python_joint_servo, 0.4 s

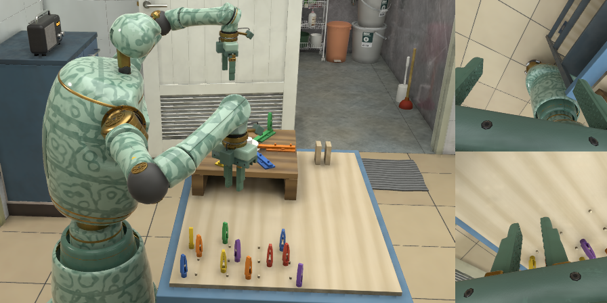R joints 133 88 -94 125 -127 136 -55, 388 -401 142, 1 1 -100, 68 -73 0, 24. L joints 145 50 -111 94 157 -123 84, 525 298 217, -1 0 -100, 0 -100 0, 110. Torso joints 184. Base. Camera 99 -1628 864, 19 87 -44, 98 -21 1
right.servo_j([2.318, 1.535, -1.648, 2.175, -2.214, 2.371, -0.965])
right.gripper.move(0.024)
left.servo_j([2.531, 0.880, -1.932, 1.647, 2.746, -2.139, 1.463])
left.gripper.move(0.110)
torso.move(0.184)
base.move(0.000, 0.000, 0.000)

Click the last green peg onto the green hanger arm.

right.servo_j([2.256, 1.780, -1.648, 2.163, -2.361, 2.394, -1.255])
left.servo_j([2.531, 0.879, -1.932, 1.646, 2.745, -2.139, 1.463])
